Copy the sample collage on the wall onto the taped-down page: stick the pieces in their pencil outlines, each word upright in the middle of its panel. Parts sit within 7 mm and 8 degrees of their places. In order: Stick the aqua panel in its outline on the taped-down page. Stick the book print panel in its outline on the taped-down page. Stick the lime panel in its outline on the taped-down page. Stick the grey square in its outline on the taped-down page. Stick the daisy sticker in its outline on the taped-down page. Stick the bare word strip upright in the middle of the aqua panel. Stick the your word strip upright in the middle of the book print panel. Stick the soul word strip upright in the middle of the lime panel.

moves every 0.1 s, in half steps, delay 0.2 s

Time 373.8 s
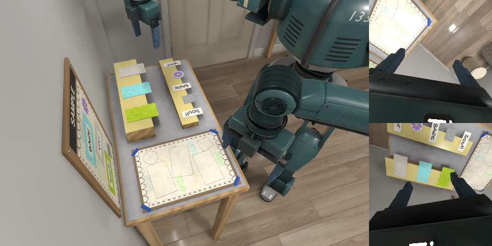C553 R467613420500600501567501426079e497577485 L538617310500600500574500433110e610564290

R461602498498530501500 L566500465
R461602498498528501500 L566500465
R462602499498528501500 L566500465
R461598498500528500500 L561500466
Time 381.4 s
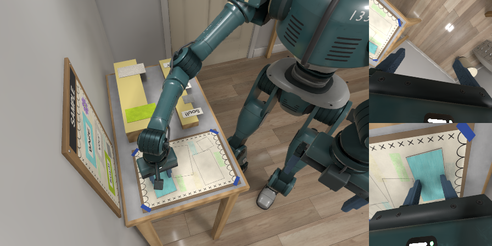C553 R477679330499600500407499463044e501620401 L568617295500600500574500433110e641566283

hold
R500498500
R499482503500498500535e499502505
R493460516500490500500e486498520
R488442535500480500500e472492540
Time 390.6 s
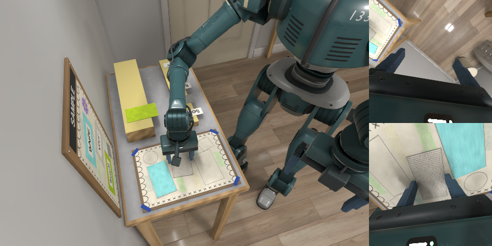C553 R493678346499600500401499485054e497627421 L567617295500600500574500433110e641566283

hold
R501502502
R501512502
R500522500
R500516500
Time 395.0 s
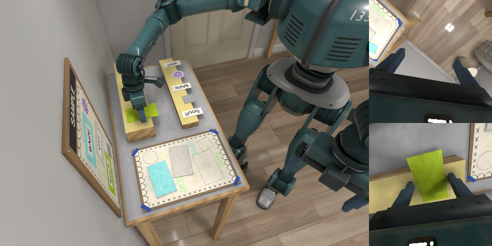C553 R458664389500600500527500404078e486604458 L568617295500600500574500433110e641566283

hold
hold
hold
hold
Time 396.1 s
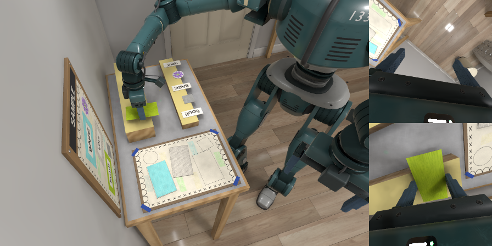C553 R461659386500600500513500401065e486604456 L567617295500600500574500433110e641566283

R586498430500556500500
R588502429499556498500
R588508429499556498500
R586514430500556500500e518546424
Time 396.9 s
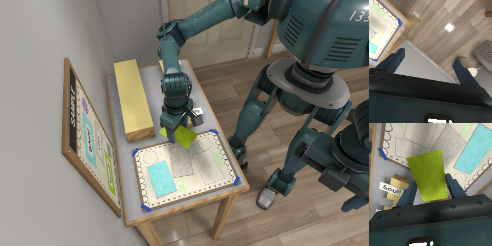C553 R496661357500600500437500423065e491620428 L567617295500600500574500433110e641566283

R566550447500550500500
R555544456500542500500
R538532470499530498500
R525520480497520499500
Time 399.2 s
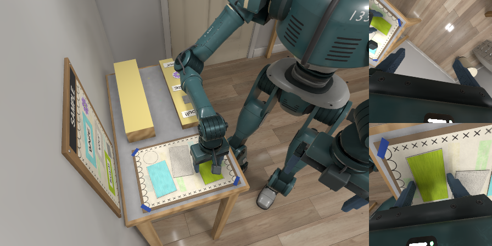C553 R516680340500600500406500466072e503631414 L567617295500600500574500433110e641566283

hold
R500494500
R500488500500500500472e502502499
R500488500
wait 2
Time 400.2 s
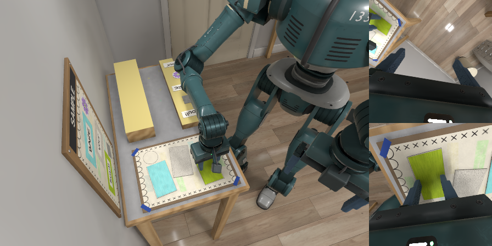C553 R516678340500600500406500466044e503631413 L567617295500600500574500433110e641566283

R500522500
R500518500
R500514500
hold
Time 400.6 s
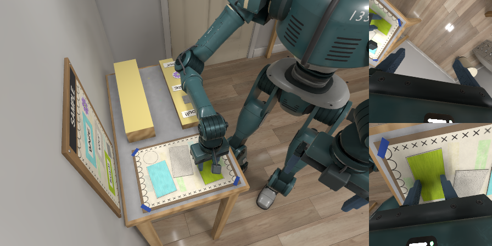C553 R516679341499600500406499466044e503631414 L568617295500600500574500433110e641566283

hold
R500498500
R499482503500498500513
R497464511500486500500
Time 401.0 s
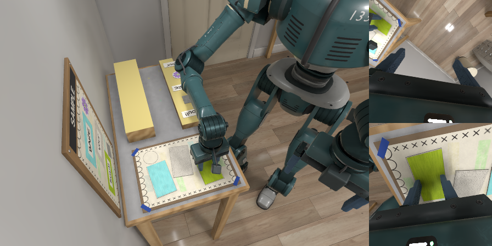C553 R516679341500600500406500466044e503631413 L568617295500600500574500433110e641566283

R495454524500474500500
R488458549500460500500
R482466576500452500500
R482480590500448500500
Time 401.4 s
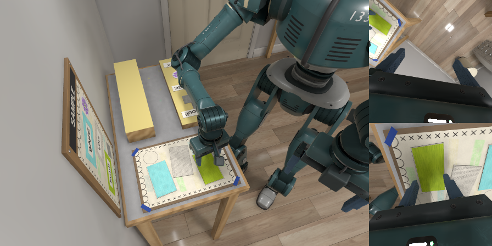C553 R515671346499600500414499450057e498628418 L567617295500600500574500433110e641566283

R481490593500448500500e474478593
R481494593502448499500
R481494593502448499500
R481496593500448500500
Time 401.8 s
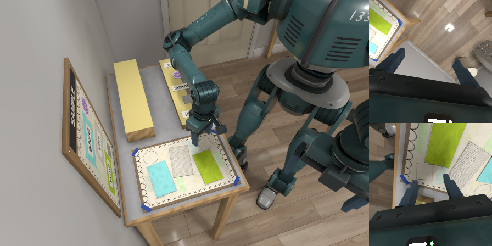C553 R511667366499600500440499420057e492622438 L567617295500600500574500433110e641566283

R481496593500448500500
R480496591500448500500
R479496594502448499500
R481498593502448499500
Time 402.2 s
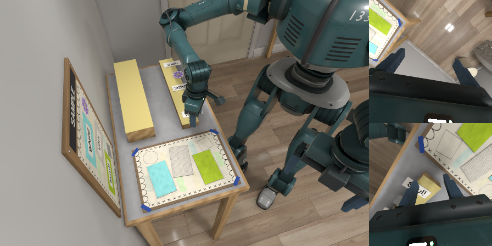C553 R507666387499600499475499403057e489611459 L567617295500600500574500433110e641566283

R481502593500448500500
R483506580500454500500
R486510567500462500500
R491512547500472500500
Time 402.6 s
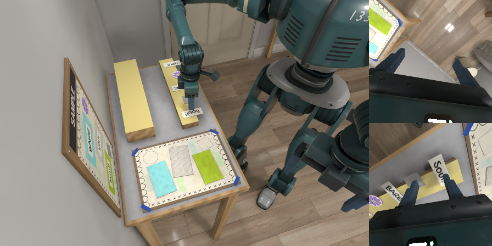C553 R502666406500600500513500401057e493594478 L567617295500600500574500433110e641566283

R493512532500482500500
R496508516500490500500
hold
hold
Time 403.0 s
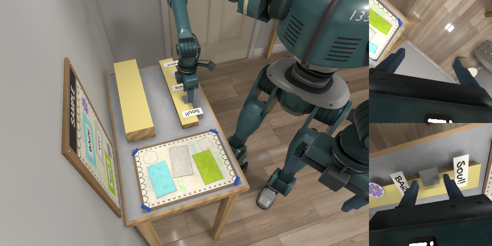C553 R501668414500600499528499404057e495586483 L567617295500600500574500433110e641566283

hold
hold
hold
R501502497
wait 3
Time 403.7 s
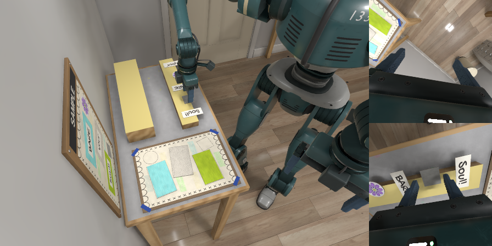C553 R501669413500600499528500404057e495587483 L567617295500600500574500433110e641566283

R502512499
R502524499
R503524501
R501516502
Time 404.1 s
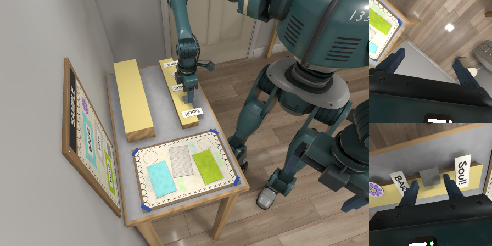C553 R501670413500600500528500404057e495588482 L567617295500600500574500433110e641566283

R500508500
hold
R499506498500500500477
hold
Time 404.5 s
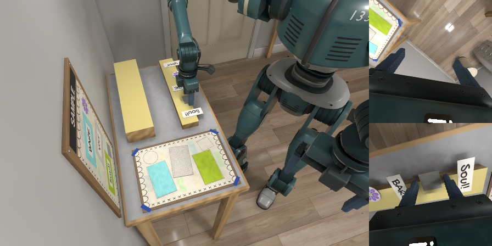C553 R501673413499600500528500404056e495589482 L568617295500600500574500433110e641566283

R499506498499500498500
hold
R500506500
hold
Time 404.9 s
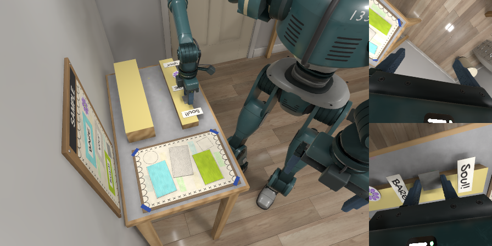C553 R501673413499600501528501404043e495590482 L568617295500600500574500433110e641566283

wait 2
R499496498499506498500
R501484495499514498500
R502470485500524500500
R509464472500532500500
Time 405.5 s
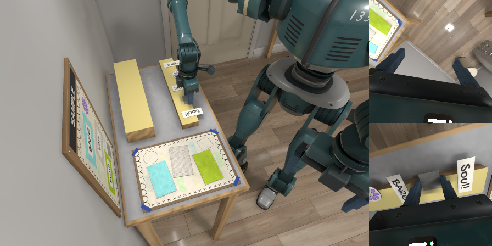C553 R501672413500600500525500403043e495589482 L567617295500600500574500433110e641566283

R514470450500540500500
R519482430500546500500
R519494423500550500500
R521498422500550500500
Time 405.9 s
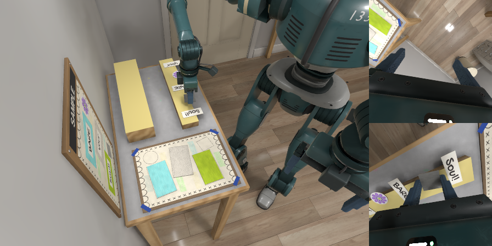C553 R504666405500600500499500400043e492598475 L567617295500600500574500433110e641566283

R521500422500550500500
R523500421500550500500
R522502424500550500500
R522504424500550500500
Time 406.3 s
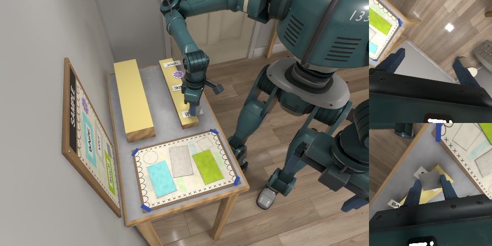C553 R508665388500600500462500408043e490613458 L567617295500600500574500433110e641566283

R520512428500548500500
R518522433500548500500
R516534449500544500500
R511540463498536501500
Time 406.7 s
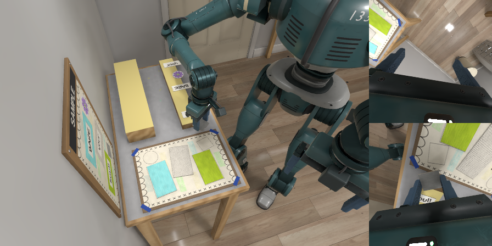C553 R513667371500600500431500428043e493623440 L567617295500600500574500433110e641566283

R508534474498526501500
R506522483500518500500
R502510492
R502504499
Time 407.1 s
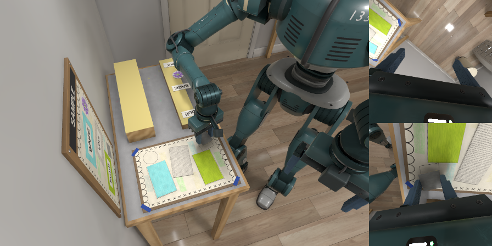C553 R515675364500600500415500447043e496628435 L567617295500600500574500433110e641566283

hold
hold
hold
hold
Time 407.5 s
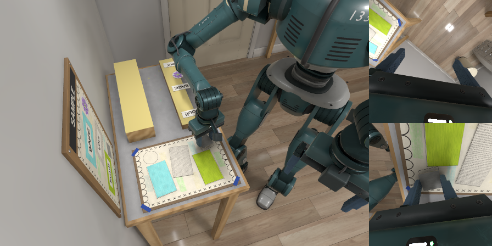C553 R515675363500600500414500449043e496628435 L567617295500600500574500433110e641566283

R500510500
R502522499
R503522498
R502514499500500500510
R500506500500502500507
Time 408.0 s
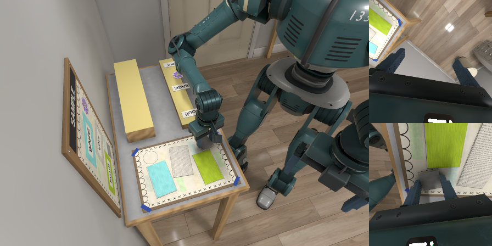C553 R516679363500600500414500449043e497629435 L567617295500600500574500433110e641566283

R500502500
hold
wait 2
R500494500
R500488500500498500472
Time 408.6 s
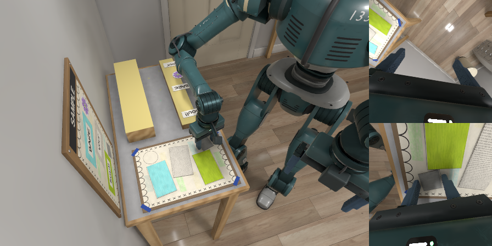C553 R516680363500600500414500450050e497630435 L567617295500600500574500433110e641566283

R497488499
R498496501500500500500
R500500500
hold
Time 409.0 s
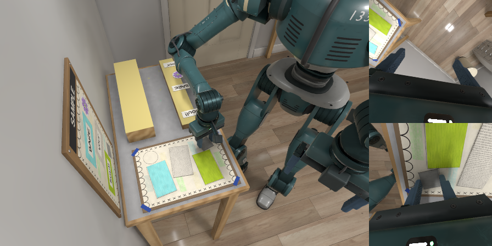C553 R515678363500600500414500449031e497629435 L567617295500600500574500433110e641566283

hold
R500502500
R500512500
R500522500
R500516500
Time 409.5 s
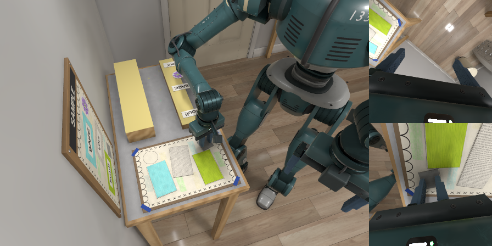C553 R515678363500600500414500449022e497629435 L567617295500600500574500433110e641566283

hold
hold
R500498500
R499482503500498500540
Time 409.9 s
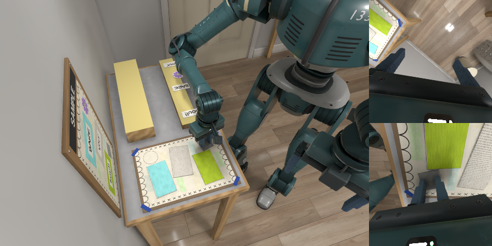C553 R516679363499600500414500449022e497629435 L568617295500600500574500433110e641566283

R497458511500488500540
R493444527500478500535
R484450559499466498500
R473464588500458500500
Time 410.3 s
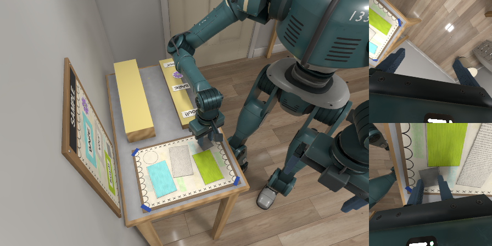C553 R515673365500600500417500444041e494626437 L567617295500600500574500433110e641566283

R468482606500454500500
R468494610500454500500
R469498612500454500500
R468496610500454500500
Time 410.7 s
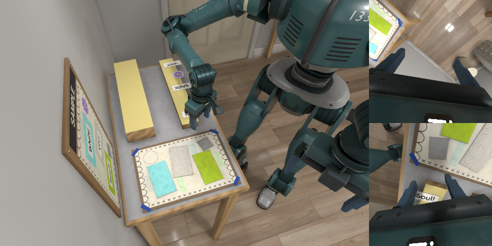C553 R509667384500600500439500421063e490612460 L567617295500600500574500433110e641566283

R466496611500454500500
R467498613502454499500
R468498615502454499500
R467498613500454500500
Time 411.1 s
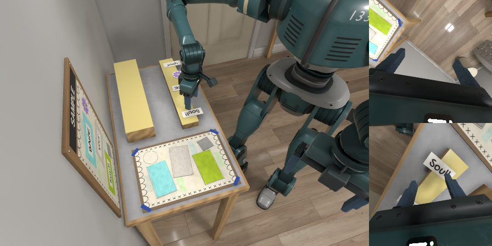C553 R502666409499600499470499405063e495588482 L567617295500600500574500433110e641566283

R465498614500454500500
R466500611500456500500
R470506597500460500500
R475510580500466500500
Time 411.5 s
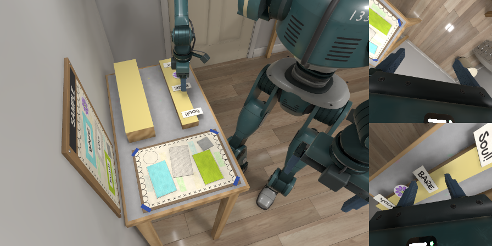C553 R495665433500600500504500400063e505560490 L567617295500600500574500433110e641566283

R482514560500474500500
R489514539501482502500e507494503
R495508519
R499502505500498500500
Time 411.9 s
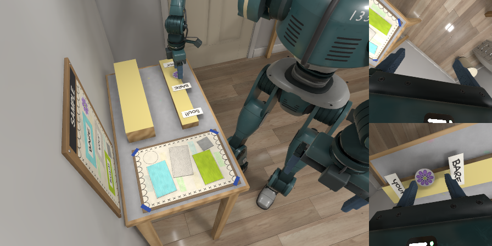C553 R491667449500600500526500403063e508553491 L567617295500600500574500433110e641566283

hold
hold
R502514499
R502526499
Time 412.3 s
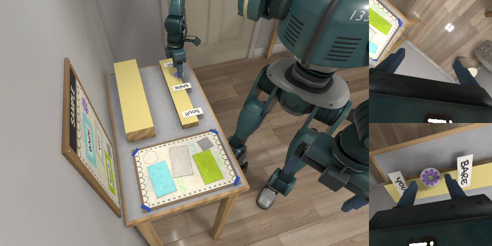C553 R490668451500600500528500404063e508553491 L567617295500600500574500433110e641566283

R502524499
R500516500
hold
hold
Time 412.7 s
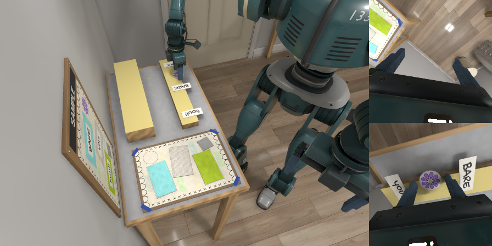C553 R491672450500600500528500404063e506557491 L567617295500600500574500433110e641566283

R500506500499500498477
hold
hold
hold
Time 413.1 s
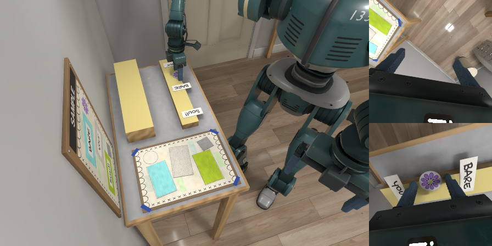C553 R490672451500600501528501404056e506557491 L568617295500600500574500433110e641566283

hold
hold
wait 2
R500490496499506498500
R498474489499512498500
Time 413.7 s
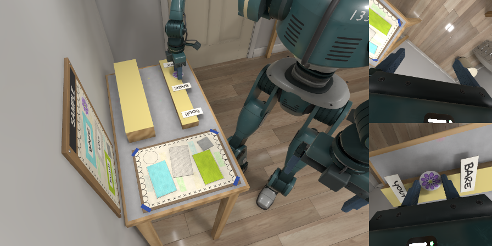C553 R490672451500600501528501404048e506557491 L568617295500600500574500433110e641566283

R491460466500522500500
R485456439500530500500
R478458413500536500500
R474460394500542500500
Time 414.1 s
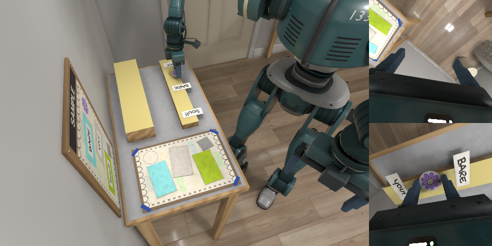C553 R489666445500600500516500401048e507556491 L568617295500600500574500433110e641566283

R472464384500546500500
R471472382500546500500
R470482380500546500500
R470490380500546500500
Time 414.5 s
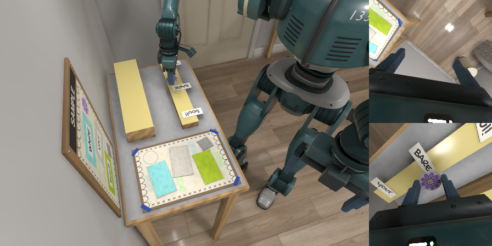C553 R484658422500600500484500401048e498576487 L567617295500600500574500433110e641566283

R470496380501546502500
R471498377501546502500
R471500377501544502500
R473502376501546502500
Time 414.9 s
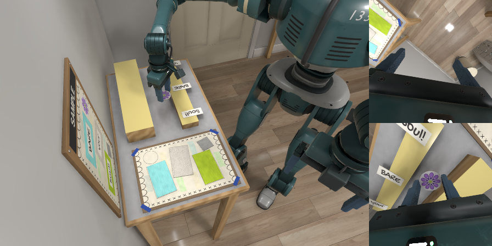C553 R477656396500600500451500413048e489604466 L567617295500600500574500433110e641566283

R473502376500546500500
R472504379498546501500
R475526396499544503500
R478552413499544503500
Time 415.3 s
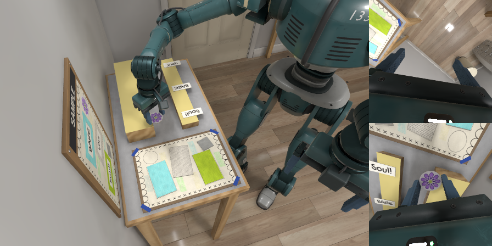C553 R471656369501600500424501435048e487614437 L567617295500600500574500433110e641566283

R485572439499540503500
R491578461499532503500
R494568478498524501500
R496546489498516501500
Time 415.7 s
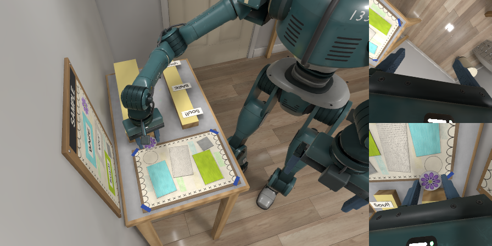C553 R467667352500600501408501462048e491618422 L567617295500600500574500433110e641566283

R497524495498508501500
hold
hold
hold
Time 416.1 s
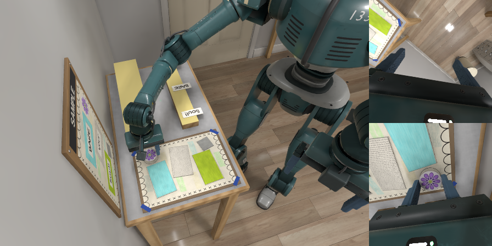C553 R466675350500600500404500472048e493620420 L567617295500600500574500433110e641566283

hold
hold
R499500503
hold
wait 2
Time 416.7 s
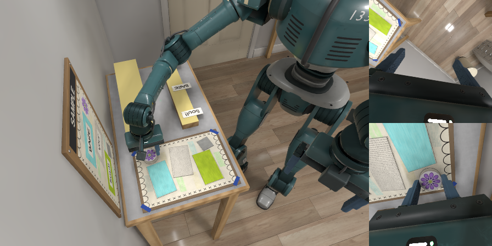C553 R466675350500600500404500471048e493620420 L567617295500600500574500433110e641566283

R500512500500502500500
R503522501
R503522501
R502514499500500500510
R500506500500500500508
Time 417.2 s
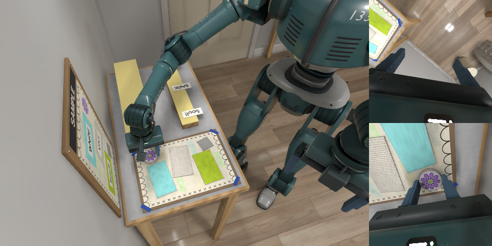C553 R467678350500600500404500472048e493621420 L567617295500600500574500433110e641566283

hold
hold
hold
hold
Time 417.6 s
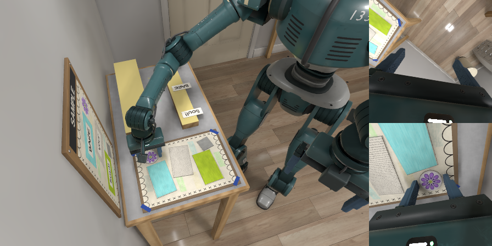C553 R467679350500600500404500472056e493621420 L567617295500600500574500433110e641566283

R500494500
R500488500500500500472
R499488498
hold
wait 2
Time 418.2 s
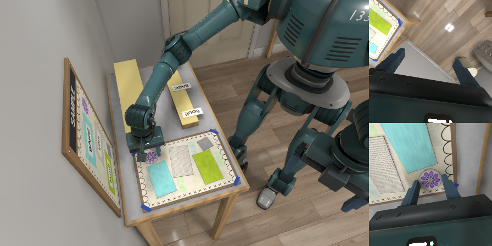C553 R467677350500600500404500472041e493621420 L567617295500600500574500433110e641566283

hold
R500502500
R500512500
R502522499
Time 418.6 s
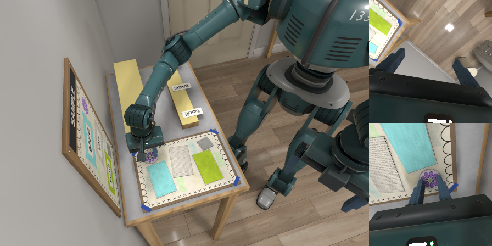C553 R467677350500600500404500472028e493621420 L567617295500600500574500433110e641566283

R502516499
hold
hold
R500498500
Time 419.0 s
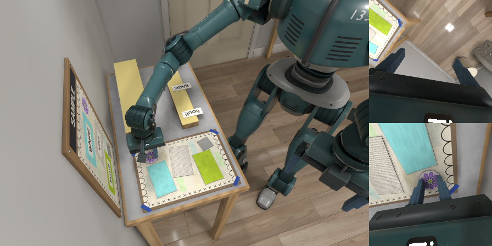C553 R467679350500600500404500472028e493621420 L568617295500600500574500433110e641566283

R501482502500498500517
R503456510500486500500
R507434519500472500500
R513422541500460500500
R519420563500450500500
